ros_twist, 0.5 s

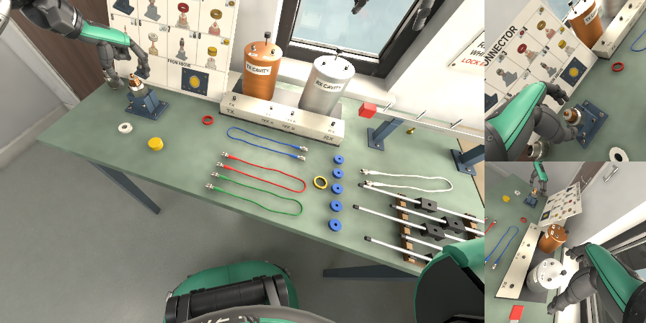R 562 -379 282, 1 1 -100, 70 71 1, 96, tips 15 -12 123, 21 106 124, 4 106 125, -13 107 122, -28 104 102. L 684 185 112, -1 -1 -100, -61 79 0, 55, tips 15 -12 125, 24 -82 125, 7 -82 126, -10 -42 58, -22 -40 53. Base. Camera 183 -15 418, 52 -13 -84, -17 -98 4

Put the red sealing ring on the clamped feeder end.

right_twist: {linear: {x: 0.000, y: 0.000, z: 0.000}, angular: {x: 0.00, y: 0.00, z: 0.00}}
right_gripper: {position: 0.096}
right_thumb: {thumb_x: 0.000, thumb_y: 0.000, thumb_z: 0.000}
right_index: {index_x: 0.000, index_y: 0.000, index_z: 0.000}
right_middle: {middle_x: 0.000, middle_y: 0.000, middle_z: 0.000}
right_ring: {ring_x: 0.000, ring_y: 0.000, ring_z: 0.000}
right_little: {little_x: 0.000, little_y: 0.000, little_z: 0.000}
left_twist: {linear: {x: -0.001, y: 0.000, z: 0.070}, angular: {x: 0.00, y: 0.00, z: 0.00}}
left_gripper: {position: 0.060}
left_thumb: {thumb_x: 0.000, thumb_y: 0.000, thumb_z: 0.000}
left_index: {index_x: 0.000, index_y: 0.000, index_z: 0.000}
left_middle: {middle_x: 0.000, middle_y: 0.000, middle_z: 0.000}
left_ring: {ring_x: 0.000, ring_y: 0.005, ring_z: 0.008}
left_little: {little_x: 0.001, little_y: 0.002, little_z: 0.009}
cmd_vel: {linear: {x: 0.000, y: 0.000}, angular: {z: 0.000}}
